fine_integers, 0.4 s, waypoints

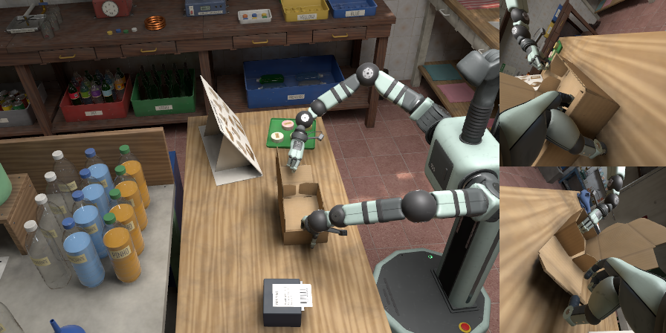R 591 -221 865, 26 13 -96, 27 94 20, 23, tips 15 16 89, 13 66 91, 5 37 62, -8 34 55. L 584 99 836, 12 3 -99, 4 100 3, 61, tips 12 -1 105, 17 -71 104, 3 -76 105, -11 -70 102. Base. Camera 831 1120 2069, -4 -75 -65, -99 9 -5
59073,-22148,86549,4330,28572,2526,2318,1540,1551,8919,1330,6582,9093,478,3676,6211,-833,3395,5537,58445,9948,83566,608,30240,461,6065,1235,-59,10452,1717,-7128,10424,331,-7639,10525,-1053,-6969,10229,0,0,0

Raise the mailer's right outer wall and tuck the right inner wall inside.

59045,-23778,83837,4597,28184,4483,2593,1665,1290,9066,1282,6525,9054,478,3602,6210,-832,3392,5470,58357,10140,81866,530,30285,982,5971,1246,-183,10479,1751,-7197,10587,332,-7656,10539,-1058,-7021,10227,0,9,4
